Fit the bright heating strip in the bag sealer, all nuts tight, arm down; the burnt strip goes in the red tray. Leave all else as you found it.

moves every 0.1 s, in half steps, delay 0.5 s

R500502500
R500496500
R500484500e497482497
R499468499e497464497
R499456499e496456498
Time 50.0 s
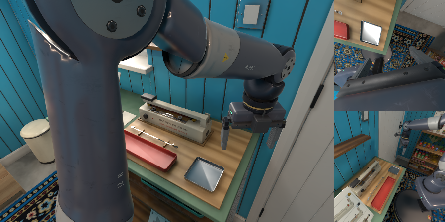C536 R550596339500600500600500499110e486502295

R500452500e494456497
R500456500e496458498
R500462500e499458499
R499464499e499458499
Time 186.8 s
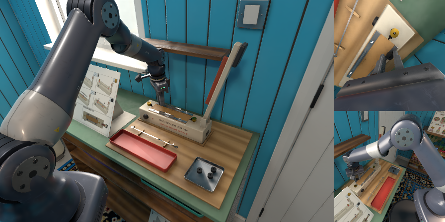C536 R488626441503600504473497596024e456519377

R499502499503608506500
R500502497503608506500
R500500497501608504500
R499500499503608503500
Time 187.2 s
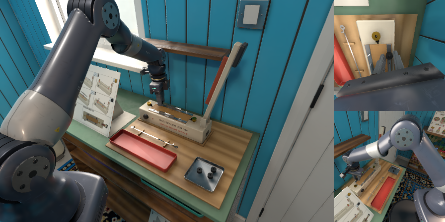C536 R488626441503600504550495586024e457519377

R500502500504608504500
R501500499504608504500
R500500497503608506500
R499500499504608504500
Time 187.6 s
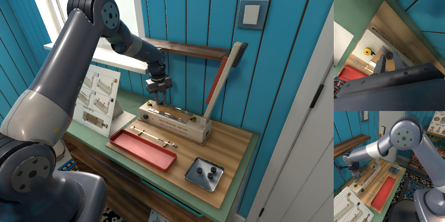C536 R488626441502600504598497520024e457519377

R499502499504608504500
R499502499504606504500
R500500497503606506500
R500500497503608506500
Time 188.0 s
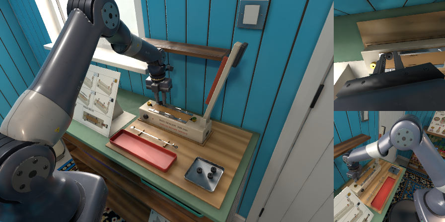C536 R488626442503600504581500442024e457519377

R501502499504608504500
R500502500504608504500
R499500499504608504500
R499500499501600504500
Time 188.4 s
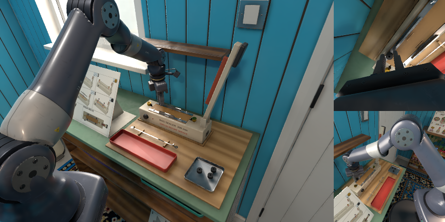C536 R488626442503600504512504401024e457519377

R500500497500562503500
R500502497501522501500
hold
hold
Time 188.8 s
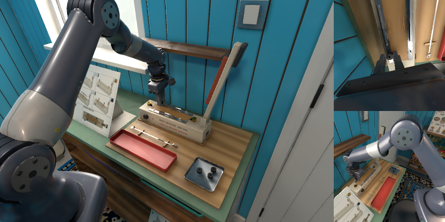C536 R488626442503600505435505424024e457519377

R499500499500482497491
R499500499500460497500
R499500499497430497500
R499500499496404496500
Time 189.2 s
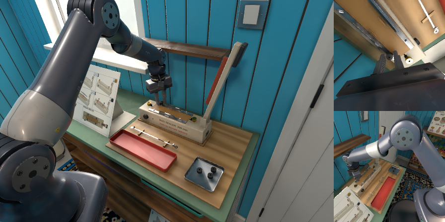C536 R488626441502600504411504454024e457519377

R499500499497392494500
R499500499499392496500
R499500499497392497500
R500500497496394496500
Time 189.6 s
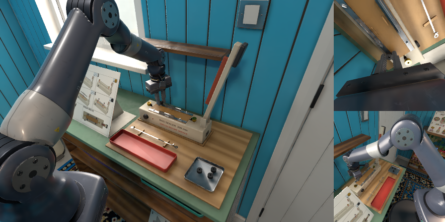C536 R488626441503600505423505436018e457519377

R500500497497392494500
R500500497497392494500
R500500497496392496500
R500500497496392496500
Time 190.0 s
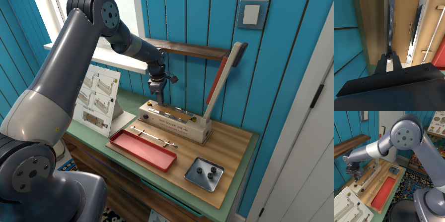C536 R488626442503600505494505400018e457519377

R500502497497392494500
R500502497497392494500
R500502497496392493500
R500502497496392493500
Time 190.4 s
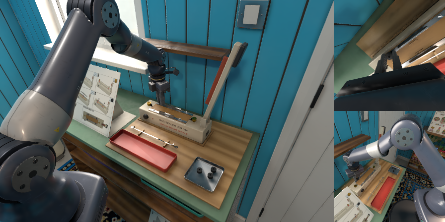C536 R488626442502600505569502427018e457519377

R500502497497392494500
R500500497497392494500
R500500497497392494500
R500500497497392494500
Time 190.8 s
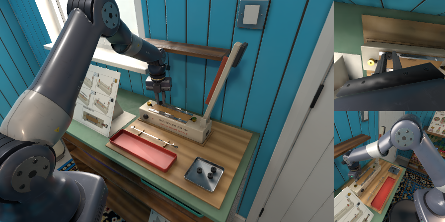C536 R488626442502600504600498502018e457519377

R500500497497392494500
R500500497499392493500
R500500497499392493500
R500500497497400494500
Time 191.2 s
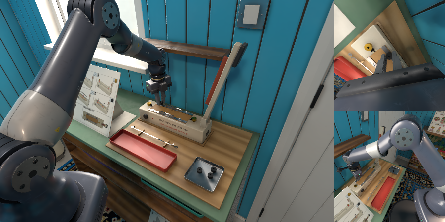C536 R488626442502600504566496575018e457519377

R500500497497436497500
R500502497499478499500
hold
hold
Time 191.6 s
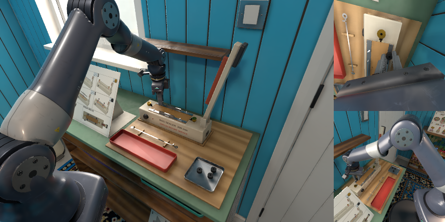C536 R488626442503600504490496599018e456519377

R500502497500518500506
R500502497501540501500
R500502497503570503500
R500500500504596504500
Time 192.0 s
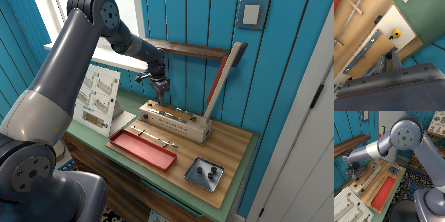C536 R488626442503600504453498588018e456519377

R500500500504606504500
R501500499503608506500
R500500497503608506500
R499500499503608503500
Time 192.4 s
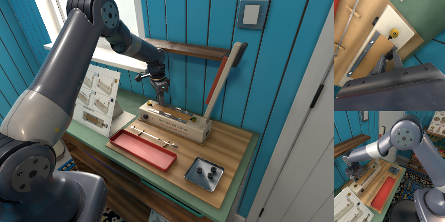C536 R488626441503600504473497596024e456519377

R499500499503608503500
R499500499503608506500
R501502499503608506500
R501502499504608504500
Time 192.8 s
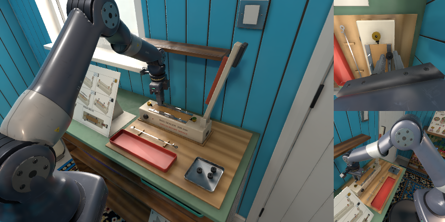C536 R489626441502600504551495586024e457519377

R499500499504608504500
R499500499504610504500
R499502499504608504500
R499502499503608506500
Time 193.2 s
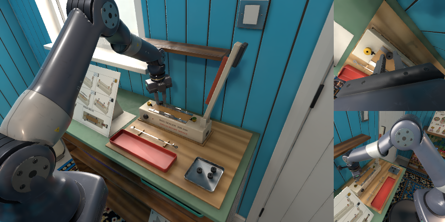C536 R488626441503600504598497521024e457519377

R500500497503606506500
R500500497504608504500
R499500499504608504500
R499500499504608504500
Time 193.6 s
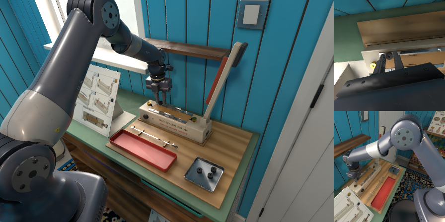C536 R488626442503600504581500441024e457519377

R501502499503608506500
R500502497503608506500
R499502499503608503500
R499500499503600503500
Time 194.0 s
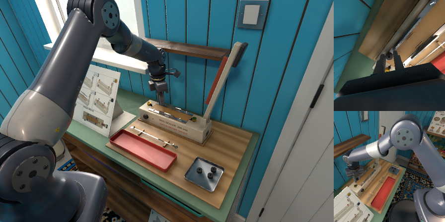C536 R488626441503600504512504401024e457519377

R499500499503564503500
R501500499
hold
hold
